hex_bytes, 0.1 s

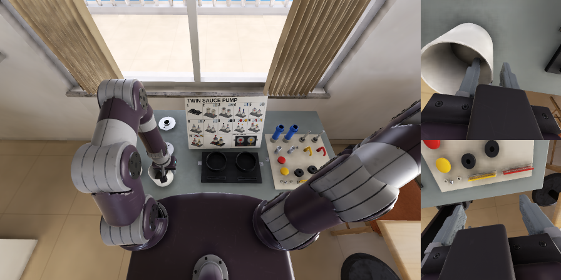R 528 645 263, 0 100 0, 100 0 -1, 94. L -202 778 302, 0 100 0, 100 0 0, 36. Base. Head 0 58. Camera 857, 0 85 53, 100 0 0

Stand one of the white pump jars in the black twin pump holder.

8008008008008008000007FB8058058057F97FFFEA800800800800800
